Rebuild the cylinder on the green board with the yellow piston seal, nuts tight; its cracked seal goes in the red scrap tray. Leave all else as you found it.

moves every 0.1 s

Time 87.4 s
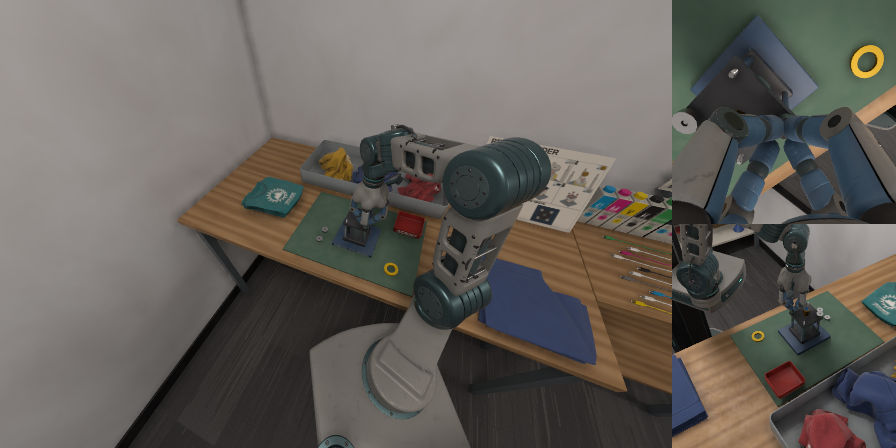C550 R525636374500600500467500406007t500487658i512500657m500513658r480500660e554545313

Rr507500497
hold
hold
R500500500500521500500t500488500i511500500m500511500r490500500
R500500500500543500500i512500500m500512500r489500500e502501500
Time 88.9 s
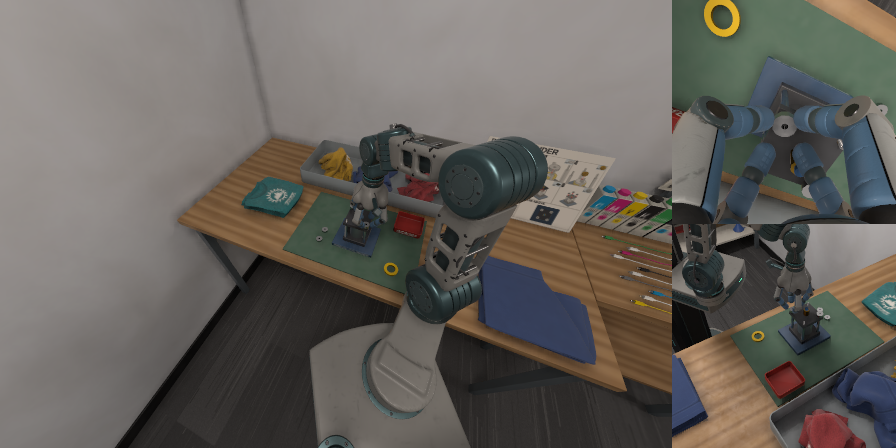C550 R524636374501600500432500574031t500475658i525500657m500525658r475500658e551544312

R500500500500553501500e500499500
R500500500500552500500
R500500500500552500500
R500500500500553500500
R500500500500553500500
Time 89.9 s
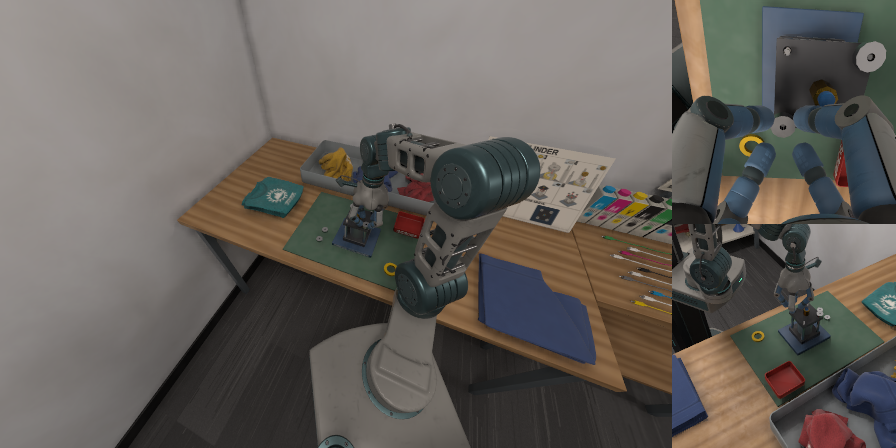C550 R524636374500600500594500535031t500475658i525500657m500525658r475500658e548544311

R500500500500552500500
R500500500500552500500
R500500500500553500500
R499501500500549500500
R499505500500531500500
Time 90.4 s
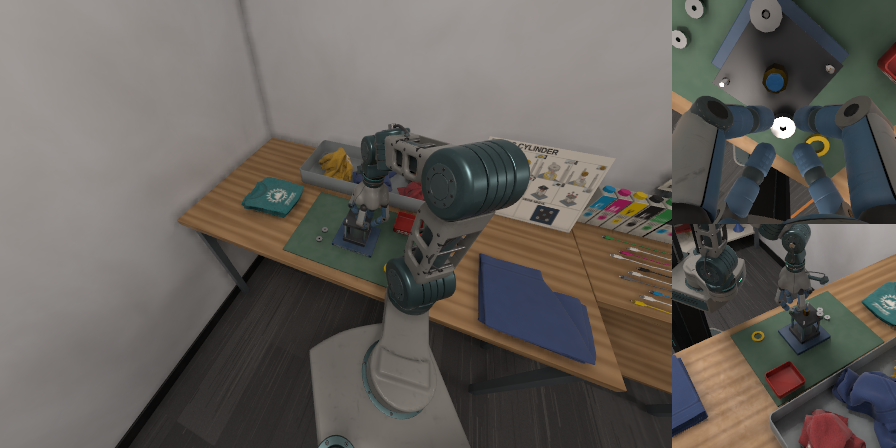C550 R524636374500600500583500444031t500475658i525500657m500525658r475500658e544544310

R500509500
R501511500
R500511499
R500507500
R500502500
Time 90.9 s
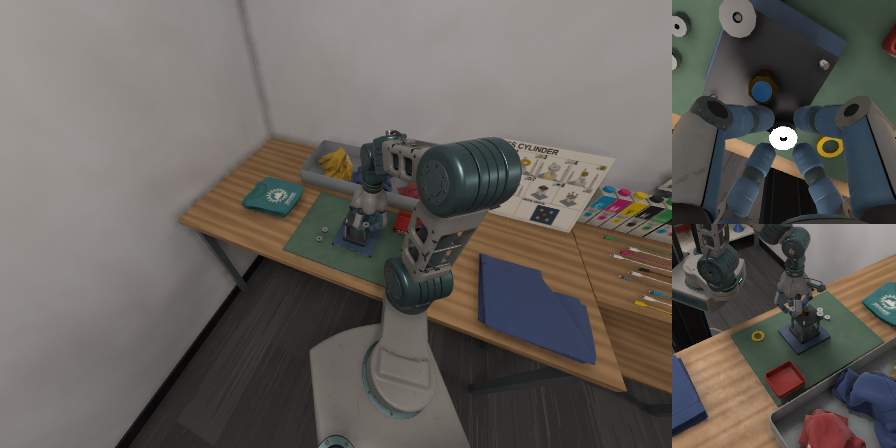C550 R525641374500600500577500436031t500475658i525500657m500525658r475500658e542544312

hold
hold
hold
Rt500505500i495500500m500494500r506500500
hold
Rt500506500i495500500m500494500r506500500
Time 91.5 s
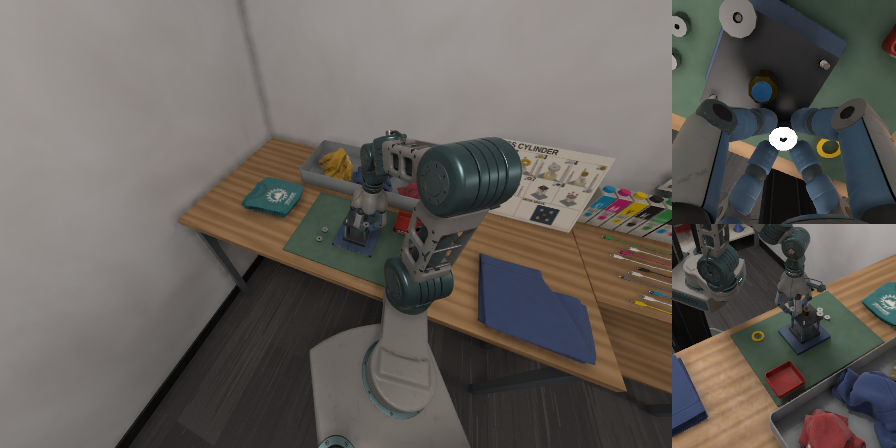C550 R525641374500600500577500436023t500479658i521500657m500521658r479500658e542544312

Rt500506500i495500500m500494500r501500500
Rt500501500i495500500m500499499
Rt500502499i499500499m500496498r504500498
Rt500506497i493500496m500489495r511500495
Rt500511495i487500493m500483492r518500492
Rt500514493i482500490m500479489r521500489
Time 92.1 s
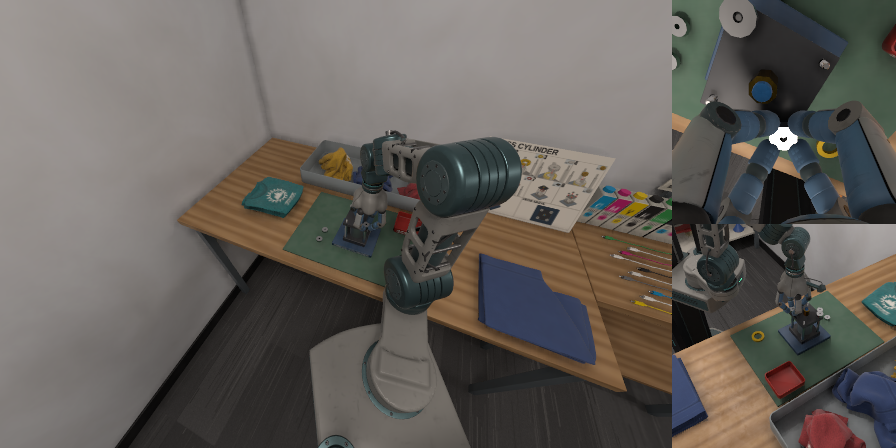C550 R524641374500600500577500436018t500481658i518500657m500519658r481500658e542544312

Rr520500490
R500500500500489500500i483500491
R500500500500468500500
R500500500500453500500t500512494e510501503
R500500500500449500500
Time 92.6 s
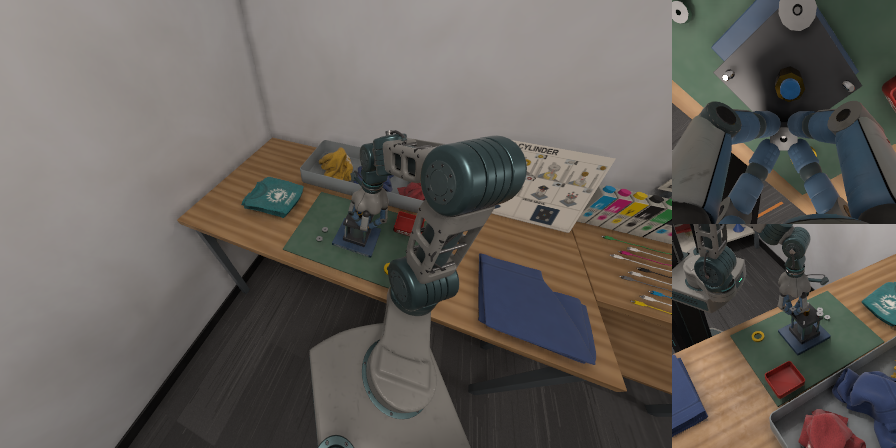C550 R525641374500600500596500471018t500482657i518500657m500519658r481500658e545544312

R501500500500448500500
R500500500500448500500
R501500500500448500500
R501500500500448500500
R501500500500448500500
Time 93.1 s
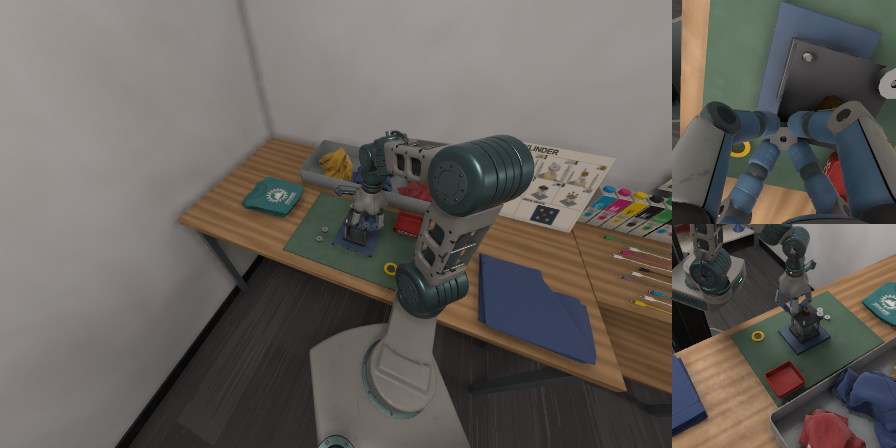C550 R524641374501600500572500569018t500482657i518500657m500518658r481500658e548544313

R501500501500448500500
R501500501500448500500
R501500501500448500500
R501500501500448500500
R501500501500448500500
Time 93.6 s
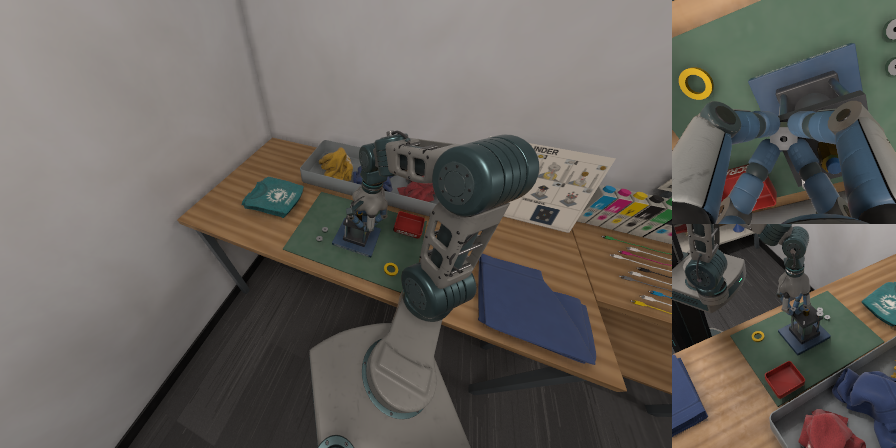C550 R524641374500600500484500599018t500482657i518500657m500518658r481500658e550544314

R501500501500448500500
R501500501500448500500
R501500501500448500500
R501500501500448500500
R501500501500448500500
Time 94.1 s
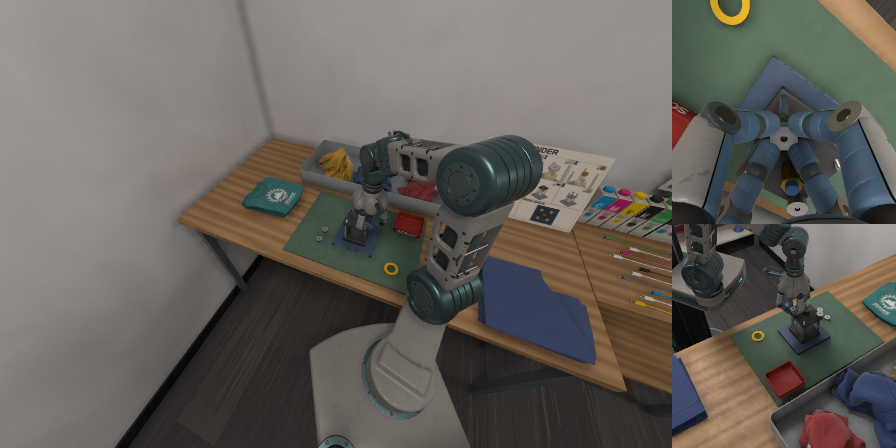C550 R524641374500600500410500543018t500482657i518500657m500518658r481500658e551545314

R501500501500448500500
R500500501500448500500
R500500501500448499500
R500500501500447500500
R500500501500447500500
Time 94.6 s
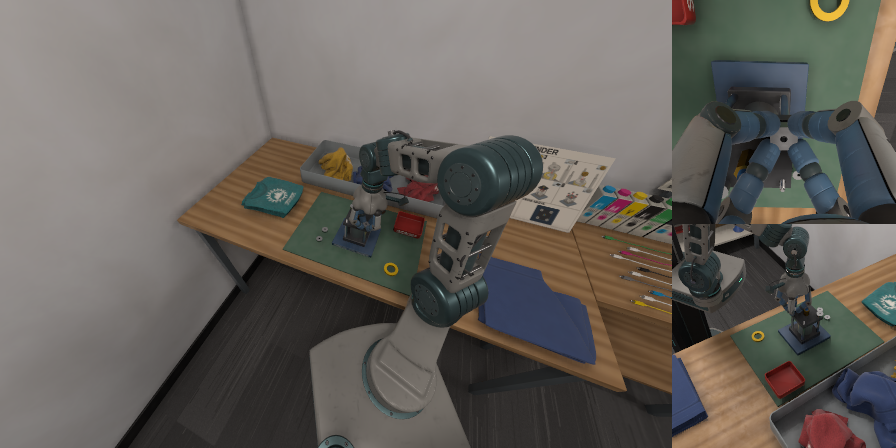C550 R525641374500600499414500450018t500482657i518500657m500518658r481500658e552545315

R500500500501448500500
R500500500501448500500
R500499500500459500500
R500498501500480500500
R500497500
